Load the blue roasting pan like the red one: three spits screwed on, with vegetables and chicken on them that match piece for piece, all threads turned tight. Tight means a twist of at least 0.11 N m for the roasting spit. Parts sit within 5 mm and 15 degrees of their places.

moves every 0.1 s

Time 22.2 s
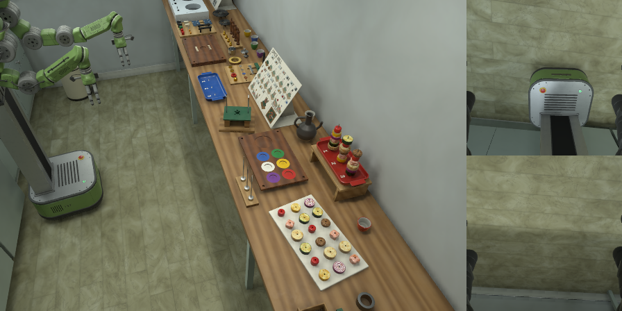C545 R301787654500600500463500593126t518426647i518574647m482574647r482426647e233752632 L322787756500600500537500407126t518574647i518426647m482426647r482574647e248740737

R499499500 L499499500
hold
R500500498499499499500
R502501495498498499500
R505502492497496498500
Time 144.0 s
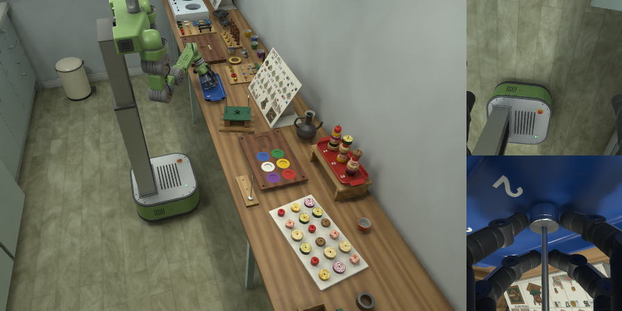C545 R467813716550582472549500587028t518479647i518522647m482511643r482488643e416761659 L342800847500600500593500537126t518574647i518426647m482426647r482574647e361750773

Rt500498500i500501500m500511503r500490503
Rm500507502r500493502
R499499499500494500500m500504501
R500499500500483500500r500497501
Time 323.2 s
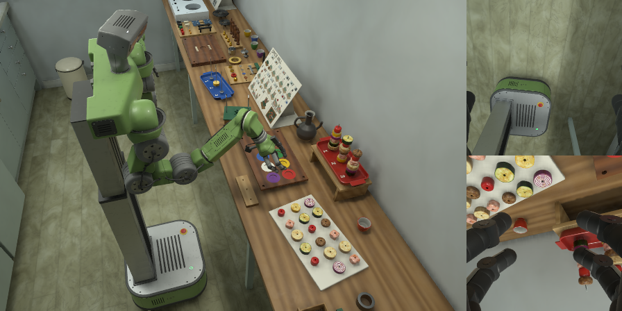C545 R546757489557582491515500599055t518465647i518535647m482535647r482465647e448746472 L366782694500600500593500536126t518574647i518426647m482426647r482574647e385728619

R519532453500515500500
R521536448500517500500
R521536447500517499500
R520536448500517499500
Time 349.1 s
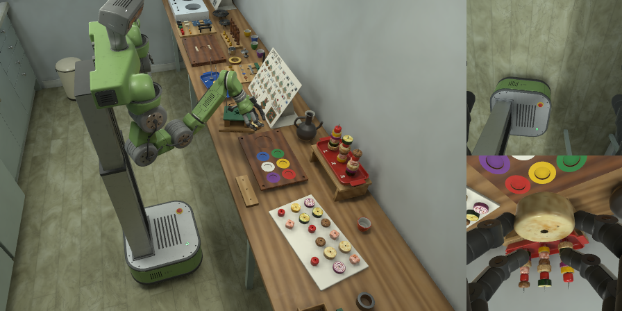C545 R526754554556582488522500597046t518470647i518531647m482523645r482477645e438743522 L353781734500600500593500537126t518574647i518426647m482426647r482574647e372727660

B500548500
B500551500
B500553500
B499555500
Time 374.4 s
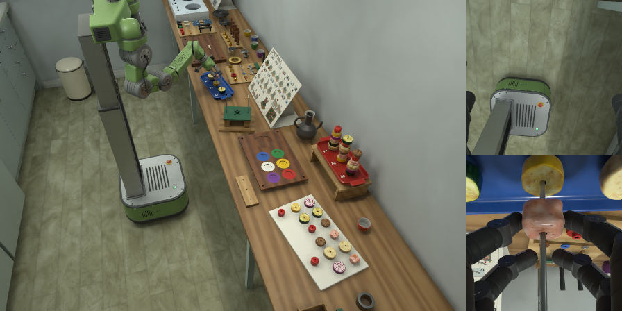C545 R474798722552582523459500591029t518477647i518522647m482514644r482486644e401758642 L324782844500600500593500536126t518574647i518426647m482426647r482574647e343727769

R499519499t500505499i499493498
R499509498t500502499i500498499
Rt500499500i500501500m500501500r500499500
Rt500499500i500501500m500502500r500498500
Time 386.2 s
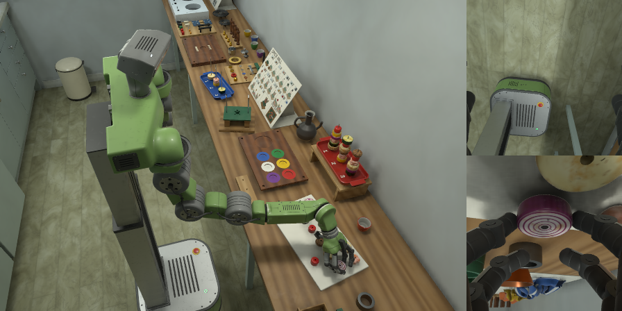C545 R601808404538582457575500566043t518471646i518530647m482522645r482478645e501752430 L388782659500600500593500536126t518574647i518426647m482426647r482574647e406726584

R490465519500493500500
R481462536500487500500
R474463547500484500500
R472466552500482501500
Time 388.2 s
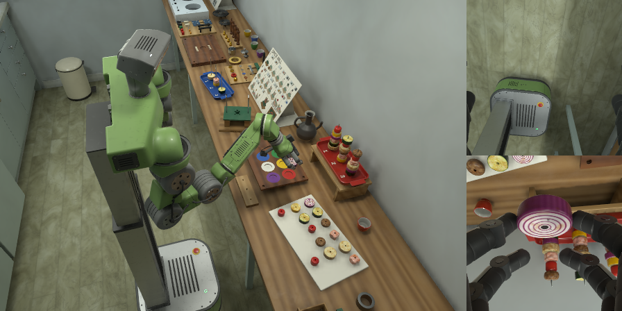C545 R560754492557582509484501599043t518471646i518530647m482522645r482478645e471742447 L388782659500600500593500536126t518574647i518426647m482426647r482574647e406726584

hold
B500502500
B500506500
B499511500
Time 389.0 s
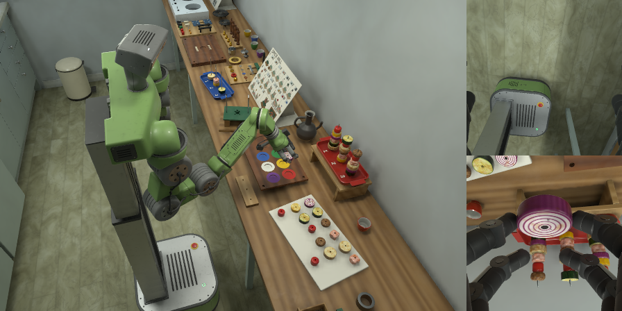C545 R556754503557582509484501599043t518471646i518530647m482522645r482478645e468742456 L384782669500600500593500536126t518574647i518426647m482426647r482574647e403726593

B498532500
B498535500
B497538500
B497542501
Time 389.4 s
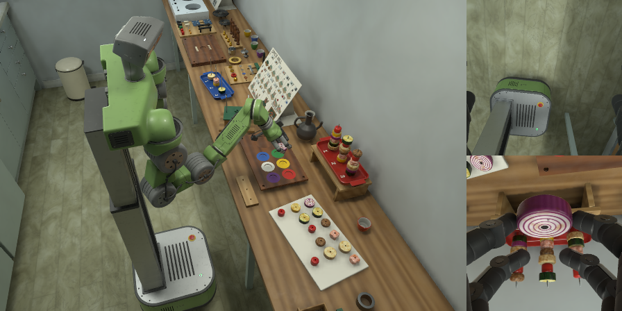C545 R552754515557582509484501599043t518471646i518530647m482522645r482478645e463742470 L380782682500600500593500536126t518574647i518426647m482426647r482574647e398726607

B497546501
B497549500
B496551500
B496553500
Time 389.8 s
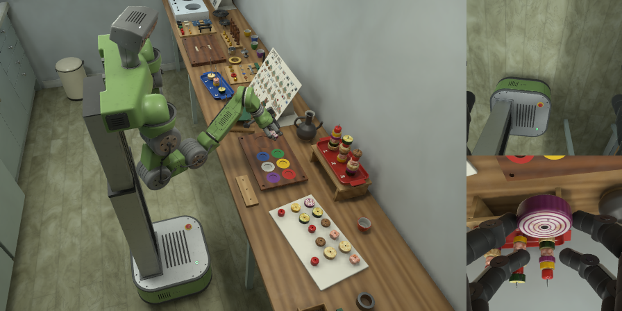C545 R543754538557582509483501599043t518471646i518530647m482522645r482478645e456742490 L371782704500600500593500536126t518574647i518426647m482426647r482574647e391726627

B496555500
R499499498 B496557500
B496558501
B496559501
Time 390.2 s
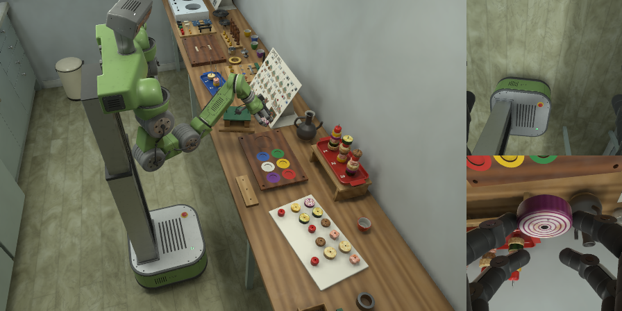C545 R535754562557582509483501599043t518471646i518530647m482522645r482478645e448742513 L362782727500600500593500537126t518574647i518426647m482426647r482574647e382726650

B495560500
B495561500
B496561500
B496560500
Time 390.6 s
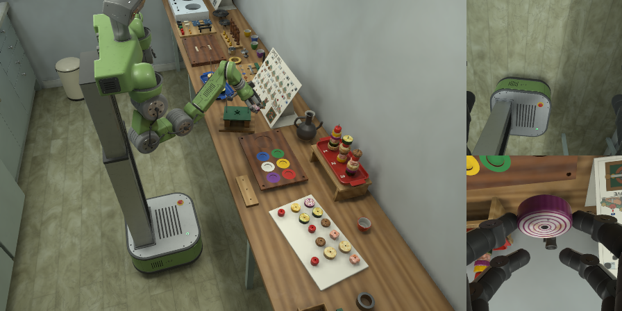C545 R527754584557582509483501599043t518471646i518530647m482522645r482478645e439742538 L354782749500600500593500537126t518574647i518426647m482426647r482574647e373726675

B496559500
B496558501
B496558501
B496556500
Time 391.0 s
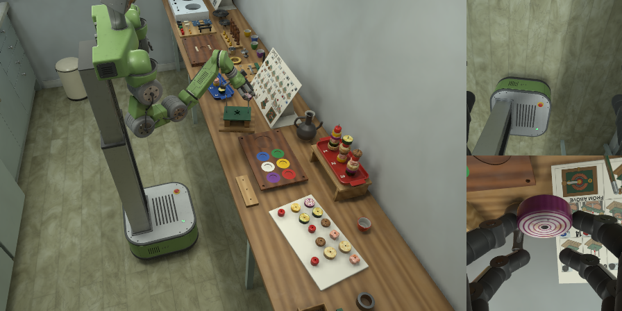C545 R517754611557582509483501599043t518471646i518530647m482522645r482478645e430742562 L344782776500600500593500537126t518574647i518426647m482426647r482574647e364726699

B496554500
B496552500
B496549500
B497546500
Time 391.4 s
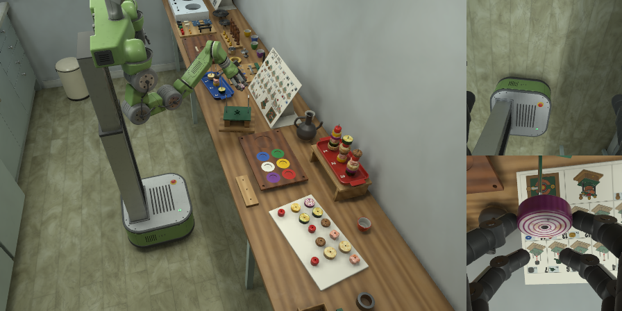C545 R509754632557582509483501599043t518471646i518530647m482522645r482478645e422742583 L336782798500600500593500537126t518574647i518426647m482426647r482574647e356726720

B497543501
B497541501
B497537500
B498533500
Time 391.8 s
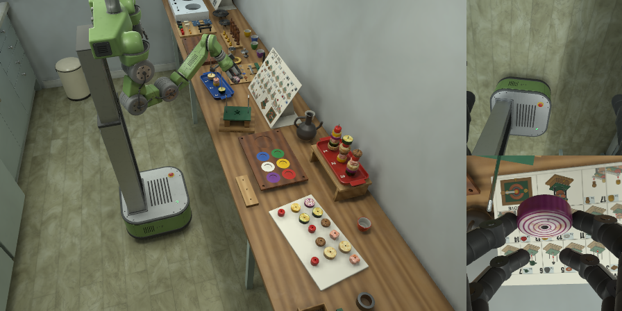C545 R503754648557582509483501599043t518471646i518530647m482522645r482478645e416742600 L330782814500600500593500537126t518574647i518426647m482426647r482574647e350726737

B498529500
B498526500
B498521500
B499517500
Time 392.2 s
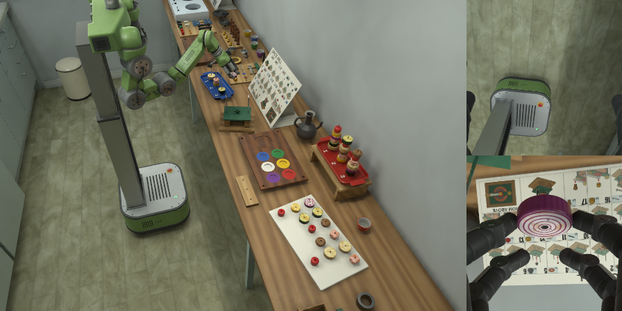C545 R500754658557582509483501599043t518471646i518530647m482522645r482478645e412742611 L327782823500600500593500537126t518574647i518426647m482426647r482574647e346726747

B500512500
B500508500
hold
hold
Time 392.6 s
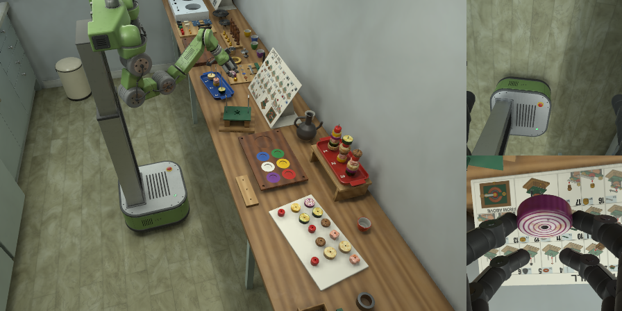C545 R499754661557582509483501599043t518471646i518530647m482522645r482478645e411742615 L326782826500600500593500537126t518574647i518426647m482426647r482574647e345726751

hold
hold
hold
hold
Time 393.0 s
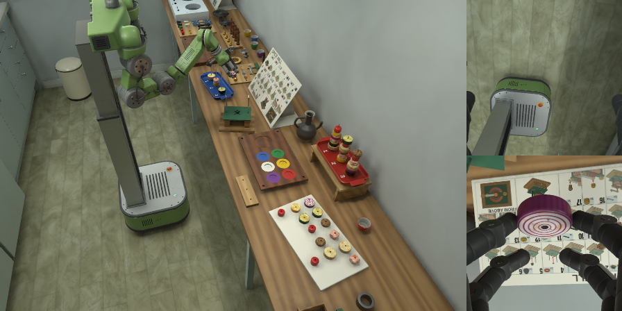C545 R499754660557582509483501599043t518471646i518530647m482522645r482478645e411742614 L326781826500600500593500537126t518574647i518426647m482426647r482574647e345726751

R495503509500498500500e501505504 Le500499501
R491507520500495500500
R486512532500492500500
R482516542500490500500
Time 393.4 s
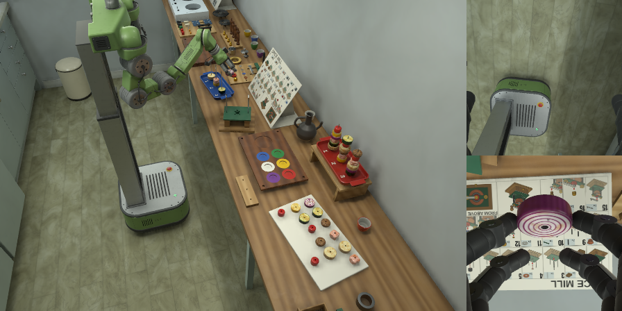C545 R495758672556582514475501597043t518471646i518530647m482521645r482478645e411744617 L326781826500600500593500537126t518574647i518426647m482426647r482574647e345725751

R479518548501489500500
R478518550501488500500
R479517549501490500500
R481515545501493500500
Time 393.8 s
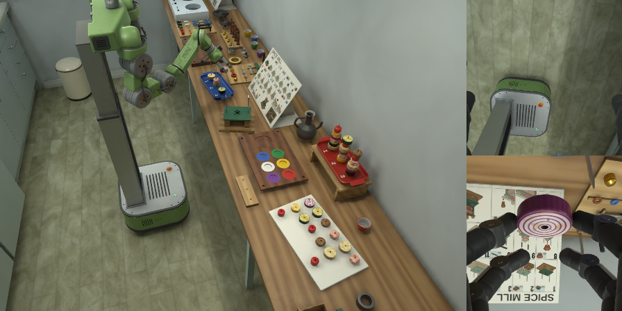C545 R486766694553582522461501592043t518471646i518530647m482521645r482478645e410746624 L326782826500600500593500537126t518574647i518426647m482426647r482574647e345725751

R484512535
R489507522
R494502510
hold
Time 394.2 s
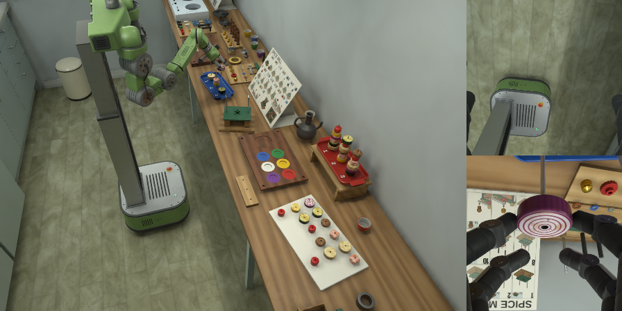C545 R483769703552582523459501591043t518471646i518530647m482521645r482478645e409746629 L326782826500600500593500537126t518574647i518426647m482426647r482574647e345725751

hold
R500499498
hold
hold
R500505499e499497498
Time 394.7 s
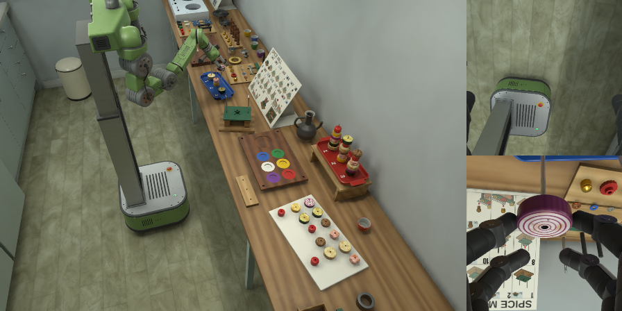C545 R483769703552582523459500591043t518471646i518530647m482521645r482478645e409746629 L326782826500600500593500537126t518574647i518426647m482426647r482574647e345725751

R500510498e498500498
R500512498
R499514498
R499519499
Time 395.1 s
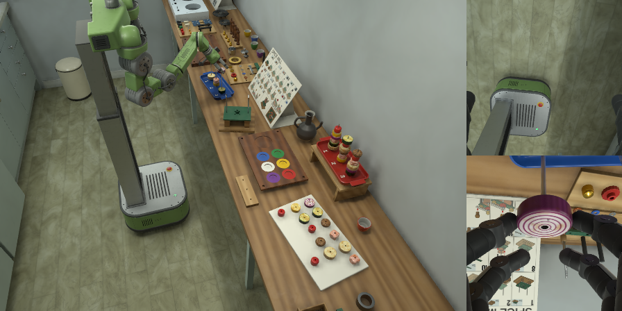C545 R483774703552582523459500591043t518471646i518530647m482521645r482478645e409747627 L326782826500600500593500537126t518574647i518426647m482426647r482574647e345725751

R499528499
R499536499
R499542498
R499544498
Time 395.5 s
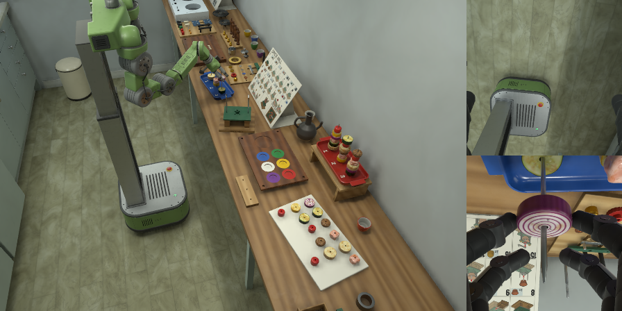C545 R483787703552582523459500591043t518471646i518530647m482521645r482478645e407753625 L326782826500600500593500537126t518574647i518426647m482426647r482574647e345725751

R499541499
R499531499
R499520498t500504500i500494499
R499510498t500501500i500498500
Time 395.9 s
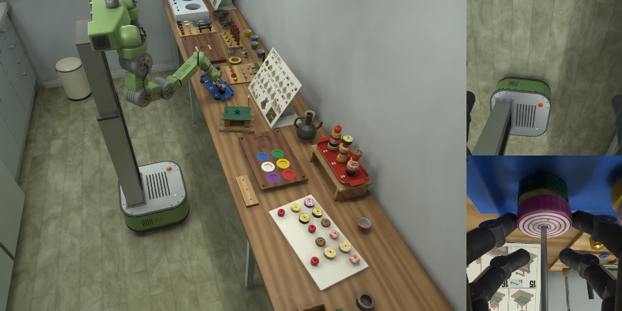C545 R483804703552582523459500591043t518471647i518530647m482521645r482478645e407757624 L326782826500600500593500537126t518574647i518426647m482426647r482574647e345725751

Rt500499500i500501500m500501500r500499500
Ri500501500m500502500r500498500
Rt500498500i500502500m500503500r500497500
R500499499t500498500i500503500m500503500r500497500
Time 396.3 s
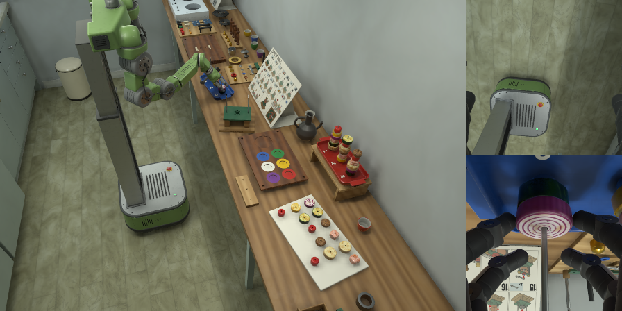C545 R483804703552582523459500591047t518469647i518532647m482523645r482477645e406758624 L326782826500600500593500537126t518574647i518426647m482426647r482574647e345725751

Rt500495500i500505500m500508501r500492501
Rt500495500m500510501r500490501
Rt500497500i500502500m500509501r500491501
Rm500506501
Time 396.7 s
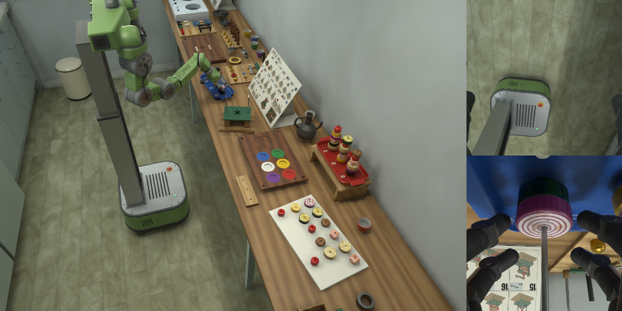C545 R483804703552582523459500591056t518464647i518536647m482533646r482466646e407758624 L326782826500600500593500537126t518574647i518426647m482426647r482574647e345725751

Rr500497500
Rm500502500
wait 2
R488494493
R476487486
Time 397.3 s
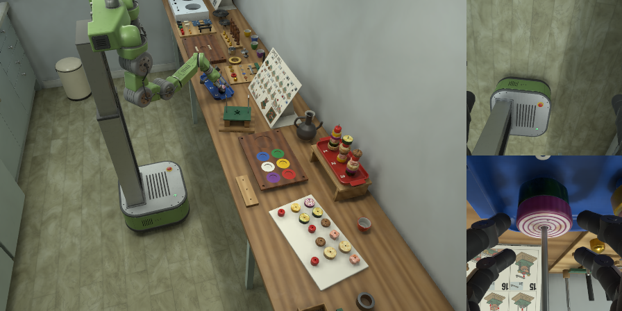C545 R481803702552582523459500591056t518464647i518536647m482536647r482464646e405758623 L326782826500600500593500537126t518574647i518426647m482426647r482574647e345725751

R469478476500502500500
R472470466500504500500
R497466458500508500500
R524465454499513500500
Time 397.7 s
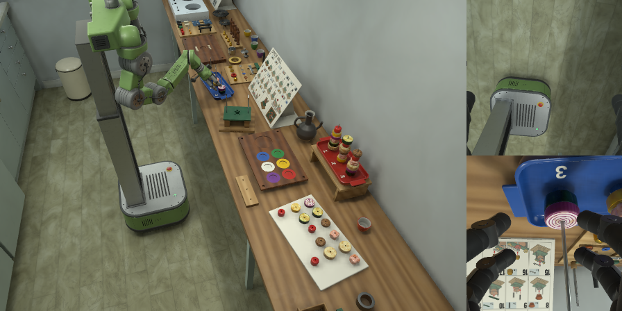C545 R472792689554582521464500593056t518464647i518536647m482536647r482464646e398757612 L326782826500600500593500537126t518574647i518426647m482426647r482574647e345725751

R538464452499515500500
R541464453500515500500
R540464452500515500500
R539464451499515500500
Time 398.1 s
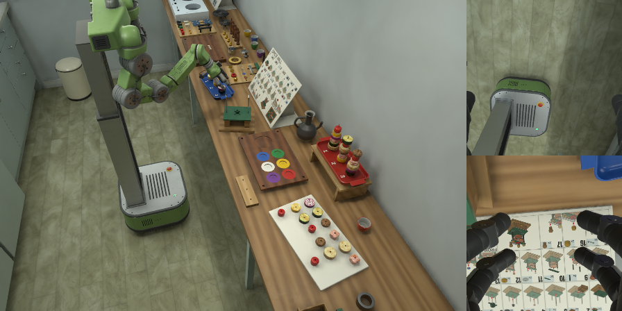C545 R489777668557582509485500599056t518464647i518536647m482536647r482464646e402752611 L326782826500600500593500537126t518574647i518426647m482426647r482574647e345725751

R538463451499515500500
R538463451500515500500
R537465453500514500500
R535467456499513499500
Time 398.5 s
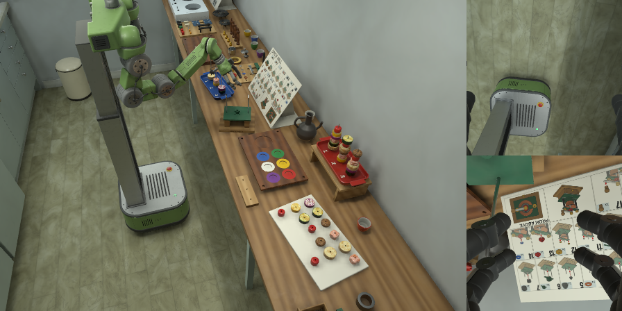C545 R505762647557582497506500600056t518464647i518536647m482536647r482464646e411744612 L326782826500600500593500537126t518574647i518426647m482426647r482574647e345725751

R527474465499510499500
R517483476499507499500
R508491488500504499500
R501496495
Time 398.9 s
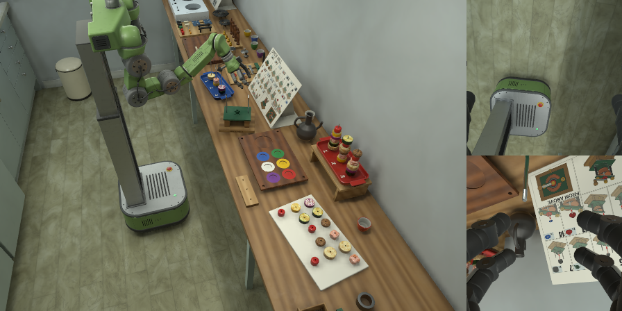C545 R514754637556582490517501599056t518464647i518536647m482536647r482464646e418740612 L326782826500600500593500537126t518574647i518426647m482426647r482574647e345725751

Re512520507
Re512520507
hold
hold
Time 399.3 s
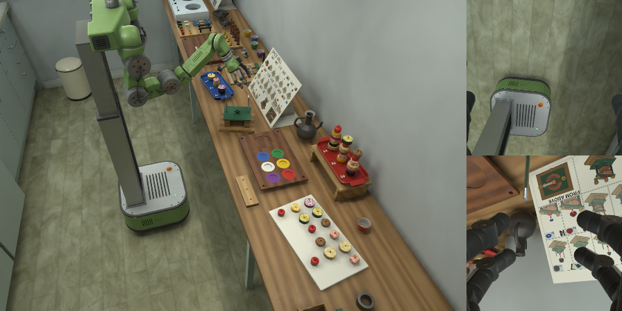C545 R513754636557582490518500598056t518464647i518536647m482536647r482464646e418740612 L326782826500600500593500537126t518574647i518426647m482426647r482574647e345725751

hold
B500495500
B500487500
B500478500
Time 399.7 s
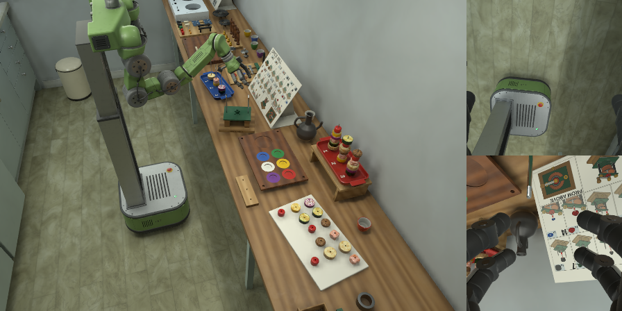C545 R514753634557582489518501598056t518464647i518536647m482536647r482464646e418740610 L327783823500600500593500537126t518574647i518426647m482426647r482574647e346725749

B500469499
B500460499
B500452500
B501447500
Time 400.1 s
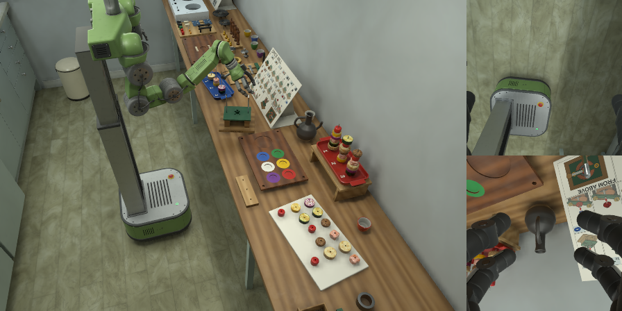C545 R520754615557582490518500598056t518464647i518536647m482536647r482464646e423740594 L332782805500600500593500537126t518574647i518426647m482426647r482574647e351725732

B501442499
B500437499
B500433499
B500431499
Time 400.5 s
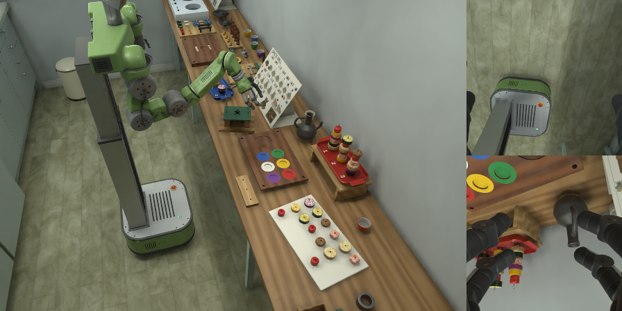C545 R527754588557582489518501598056t518464647i518536647m482536647r482464646e431740568 L341782779500600500593500536126t518574647i518426647m482426647r482574647e358725707

B500431499
B500431499
B501433499
B501436500
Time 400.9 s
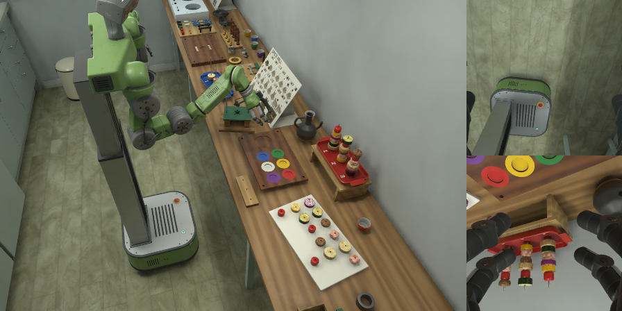C545 R536754559557582489518500598056t518464647i518536647m482536647r482464646e439740539 L349781749500600500593500536126t518574647i518426647m482426647r482574647e367725678

B500440500
B500445499
B500452499
B500459500
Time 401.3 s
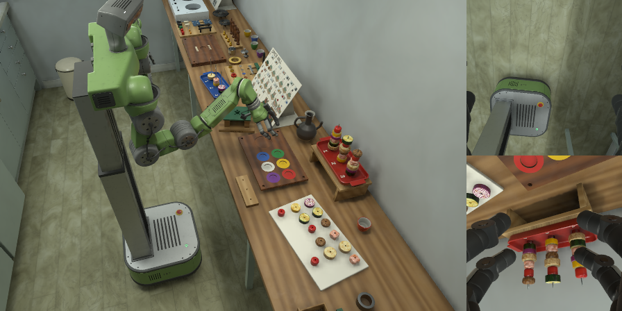C545 R542754536557582489518500598056t518464647i518536647m482536647r482464646e445740515 L356781727500600500593500536126t518574647i518426647m482426647r482574647e374725655

B500467500
B500475499
B500484500
B500493500
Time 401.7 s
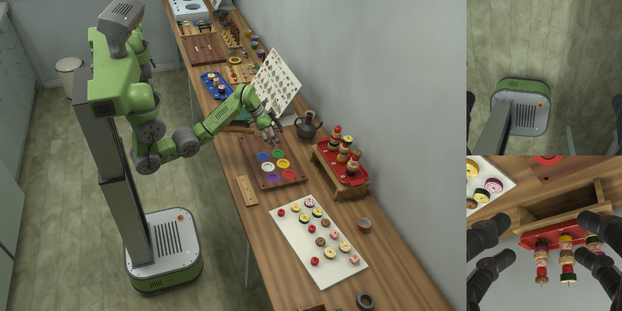C545 R545754527556582489518500598056t518464647i518536647m482536647r482464646e448740504 L359781718500600501593500536126t518574647i518426647m482426647r482574647e377725644

hold
hold
hold
hold
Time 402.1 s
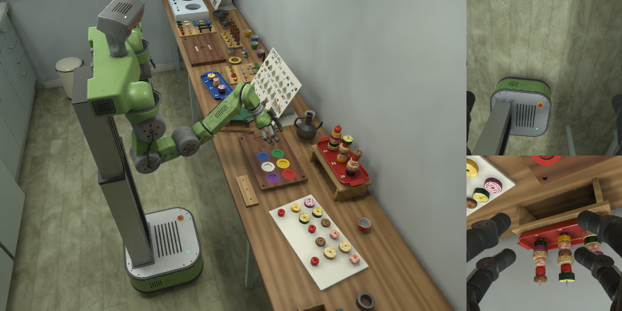C545 R544753528557582489518501598056t518464647i518536647m482536647r482464646e448740504 L358782719500600500593500536126t518574647i518426647m482426647r482574647e377725644

hold
hold
hold
hold
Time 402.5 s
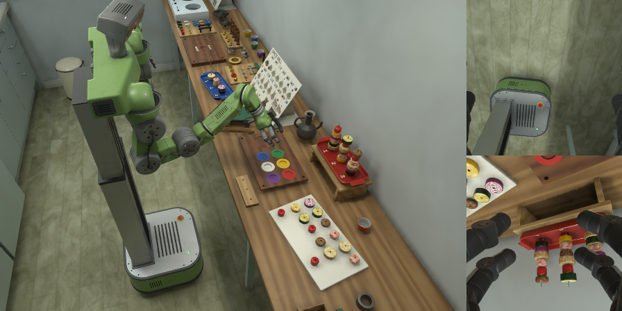C545 R544754527557582489519500598056t518464647i518536647m482536647r482464646e448740504 L359781718500600500593500536126t518574647i518426647m482426647r482574647e377725643

hold
R504507489500503500500
R510516476500506500500
R517525463500509500500
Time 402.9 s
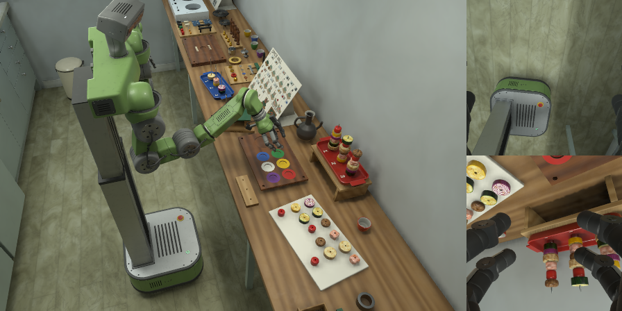C545 R547758521556582486524501597056t518464647i518536647m482536647r482464646e449741503 L358782719500600500593500536126t518574647i518426647m482426647r482574647e377725644

R521532454500512500500
R523535450500513500500
R524536450500513499500
R524535450500513499500
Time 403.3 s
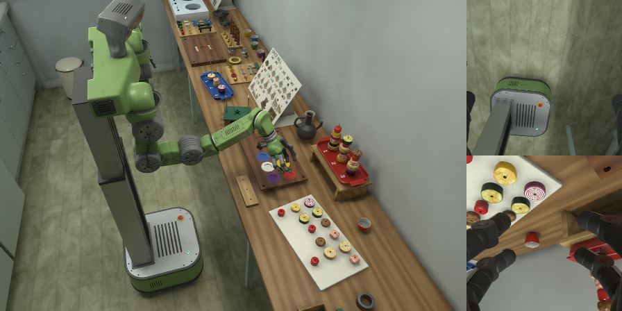C545 R557774500551582475542501591056t518464647i518536647m482536647r482464646e453746498 L359782718500600500593500536126t518574647i518426647m482426647r482574647e377725644

R523535450500514499500
R523536449500514499500
R523536449500513499500
R523535450500513499500
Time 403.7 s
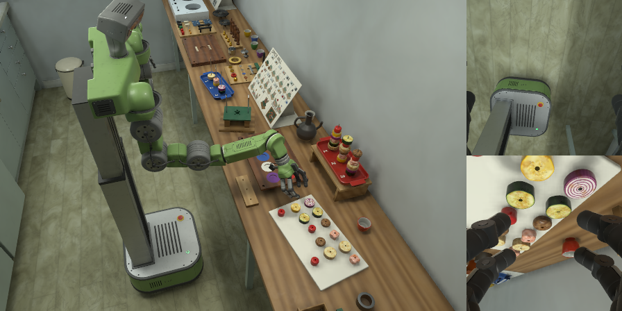C545 R567790478545582466560500580056t518464647i518536647m482536647r482464646e461748493 L359782718500600500593500536126t518574647i518426647m482426647r482574647e377725644

R522533453500513499500
R517525464500510499500
R511517475500506499500
R505508487499503499500
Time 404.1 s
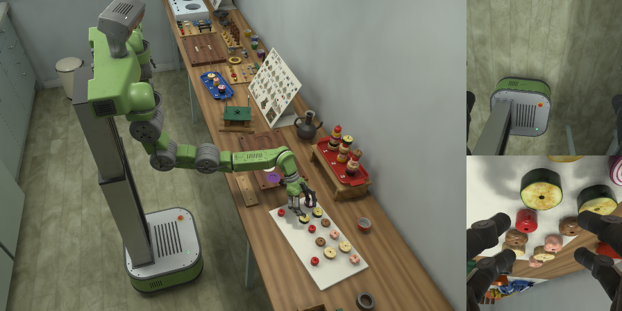C545 R574800464541582460570500572056t518464647i518536647m482536647r482464646e470748489 L359782718500600500593500536126t518574647i518426647m482426647r482574647e377725644

hold
hold
hold
R504511495
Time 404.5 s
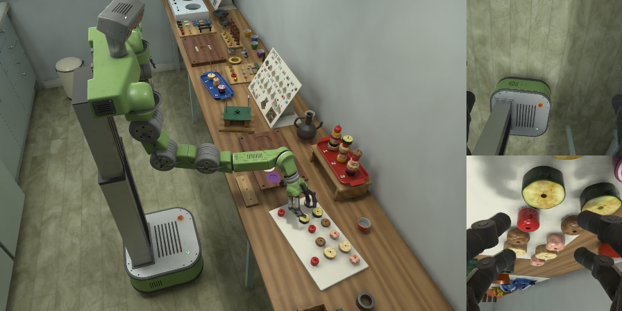C545 R573800464541582459570500572056t518464647i518536647m482536647r482464646e471748489 L358782719500600500593500536126t518574647i518426647m482426647r482574647e377725644

R508523491501500500500t500503500i500497500m500497500r500502500
R506528493t500509500i500491500m500492500r500508500
R502525497t500512500i500488500m500488500r500512500
R499516499t500502500i500497500m500498500r500502500
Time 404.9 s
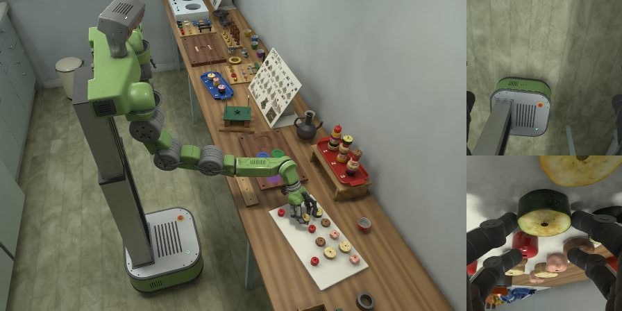C545 R576812461541582460570500571042t518472647i518530647m482528647r482473646e474750488 L359782718500600500593500536126t518574647i518426647m482426647r482574647e377725644

Rt500504499i500492498m500494499r500506499
hold
Rt500506498m500494499r500505499
Rt500507498r500503499
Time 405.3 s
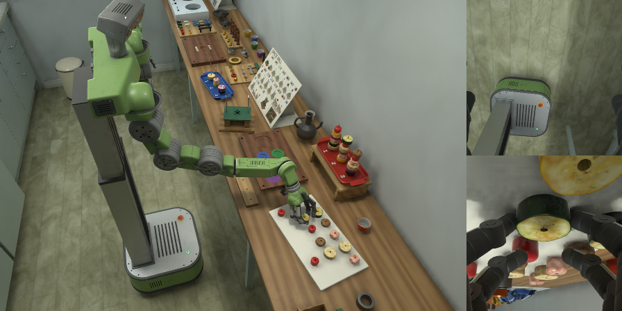C545 R576812461541582460570500572041t518472647i518529647m482523646r482476645e474751488 L358782718500600500593500536126t518574647i518426647m482426647r482574647e377725644

Ri500492499
R499497499
R499487499r500501500
R498475502500499500500
